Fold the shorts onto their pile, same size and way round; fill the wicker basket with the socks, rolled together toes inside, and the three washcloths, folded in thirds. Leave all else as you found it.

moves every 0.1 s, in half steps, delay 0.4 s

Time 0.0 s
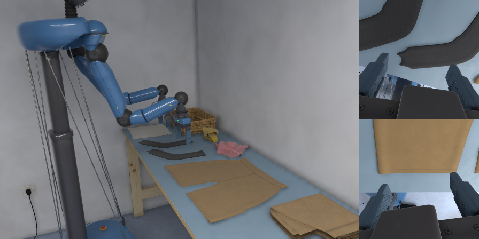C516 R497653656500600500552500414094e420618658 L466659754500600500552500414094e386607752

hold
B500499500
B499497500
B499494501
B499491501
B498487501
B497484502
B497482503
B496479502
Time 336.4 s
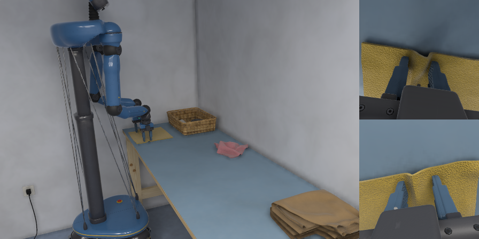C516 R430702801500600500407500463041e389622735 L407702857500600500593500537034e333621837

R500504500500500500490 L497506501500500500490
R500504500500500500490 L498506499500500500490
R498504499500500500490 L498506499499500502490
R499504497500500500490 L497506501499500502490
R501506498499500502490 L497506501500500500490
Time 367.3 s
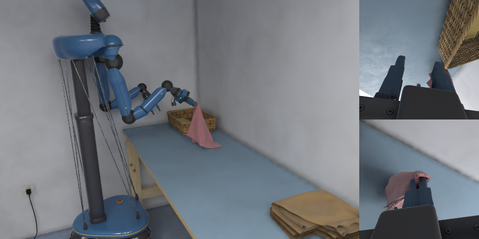C516 R518631770577562517559443443003e410640747 L446663855548581466588456519045e350641842

R474480520478478490500
R473482521479476492500
R473484521479476492500
R473484521478478490500
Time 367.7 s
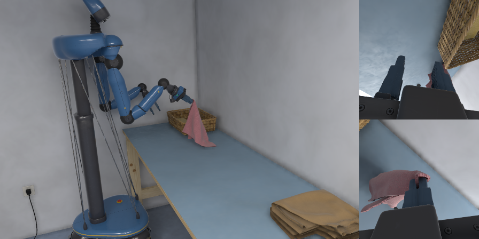C516 R513626775577560521563432464003e407640747 L446663855548581466588456519045e350641842

R473484521477478491500
R473486521477478491500
R475486522477478491500
R475488522479476492500
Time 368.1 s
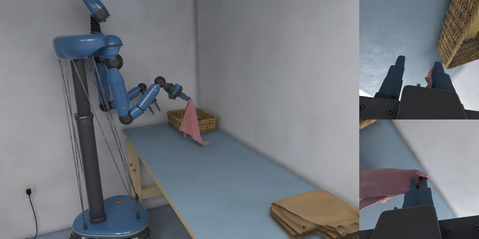C516 R507623780577559525563423487003e405641747 L446663855548581466588456519045e350641842

R476488521482478492500
R483494513488486493500
hold
R500498500
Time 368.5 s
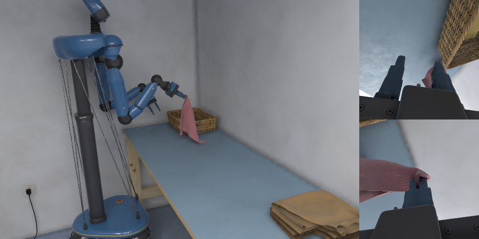C516 R501619784577558528558419511003e403641747 L446663855548581466588456519045e350641842

hold
hold
hold
hold
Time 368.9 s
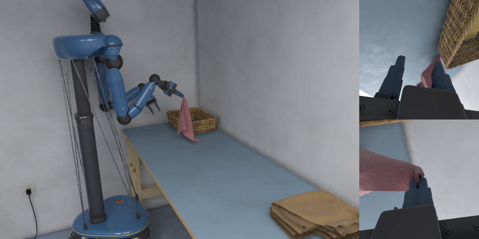C516 R498619787576557530553418521003e402641747 L446663855548581466588456519045e350641842

hold
hold
hold
hold
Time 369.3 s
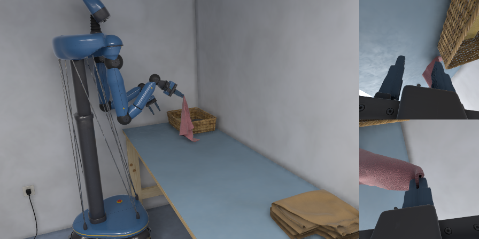C516 R499618787576557530553418521003e402641747 L446663855548581466588456519045e350641842

hold
hold
hold
hold
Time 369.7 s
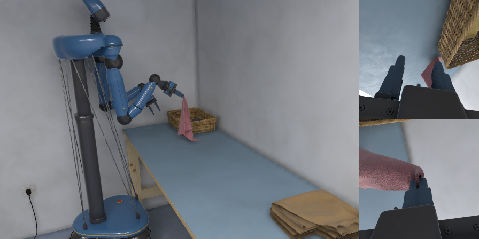C516 R499618787576557530553418521003e402641747 L446663855548581466588456519045e350641842

hold
hold
hold
hold
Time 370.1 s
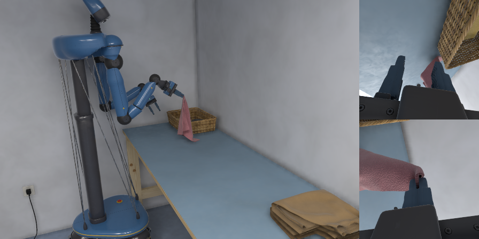C516 R499618787576557530553418521003e402641747 L446663855548581466588456519045e350641842

hold
hold
hold
hold
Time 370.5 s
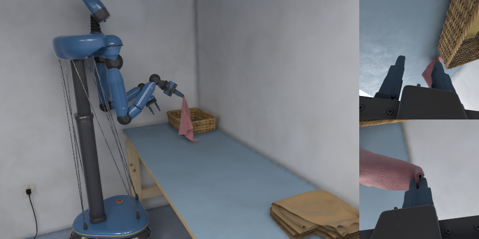C516 R499618787576557530553418521003e402641747 L446663855548581466588456519045e350641842

hold
hold
hold
R500498500 L500498500
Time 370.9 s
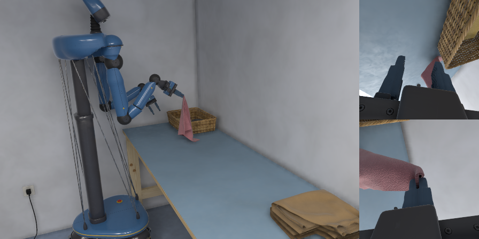C516 R499618787576557530553418521003e402641747 L446663855548581466588456519045e350641842

R500490500e502490501 L500490500e500490500
R500474500e502474501 L500474500e500474500
R500458500e503462502 L500458500e500462500
R498450499e510458503 L498450499e502458501
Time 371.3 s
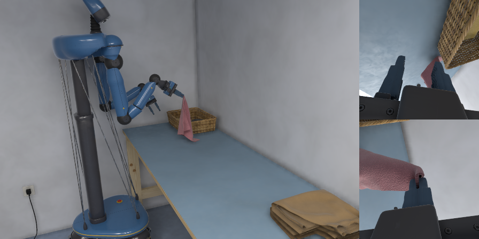C516 R499618787576557530553418521003e402641747 L446663855548581466588456519045e350641842

R498452499e507458504 L498452499e502460501
R498456499e503460502 L500456500e502460501
R500460500e502460501 L500460500e500460500
R500464500e498460499 L500464500e498460499
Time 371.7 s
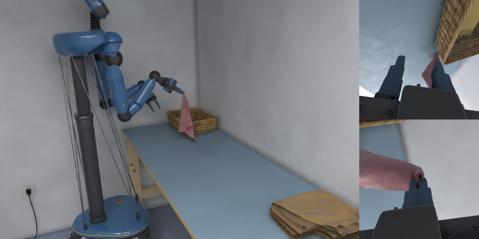C516 R499612787576557530553418521003e403636747 L446656855548581466588456519045e350637842

R500474500e489460496 L500474500e495460497
Re489476496 L500488500e497476498
R498498499
hold
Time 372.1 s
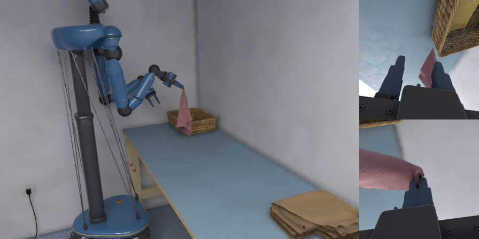C516 R499602787576557530554418521003e404627748 L446647855548581466588456519045e350628842

hold
hold
hold
hold
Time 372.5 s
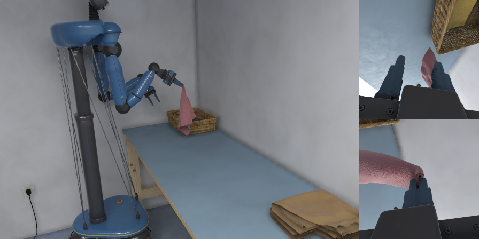C516 R498600787576557530554418521003e402622747 L446645855548581466588456519045e350623842

hold
hold
hold
hold
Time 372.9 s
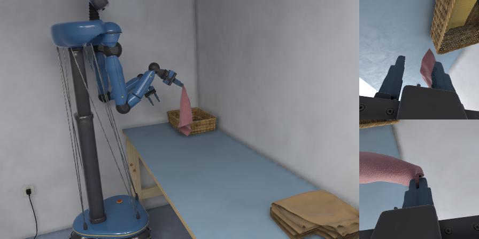C516 R499600787576557530554418521003e402622747 L446645855548581466588456519045e350623842

hold
hold
hold
hold
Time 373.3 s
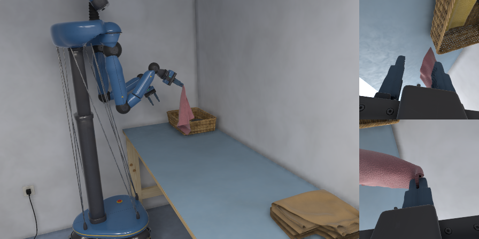C516 R499600787576557530553418521003e402622747 L446644855548581466588456519045e350623842

hold
hold
hold
hold
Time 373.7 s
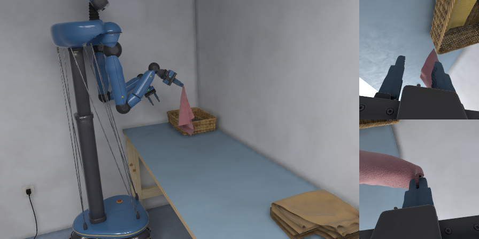C516 R499600787576557530553418521003e402622747 L446644855548581466588456519045e350623842

hold
hold
hold
hold
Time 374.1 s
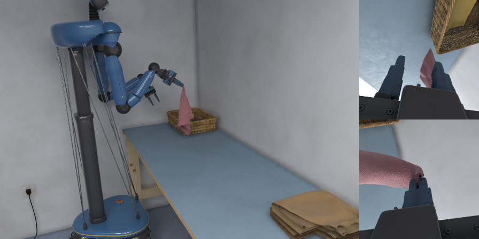C516 R499600787576557530553418521003e402622747 L446644855548581466588456519045e350623842

hold
hold
hold
hold
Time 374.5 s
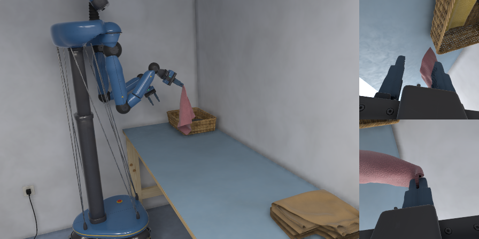C516 R499600787576557530553418521003e402622747 L446644855548581466588456519045e350623842

hold
hold
hold
hold
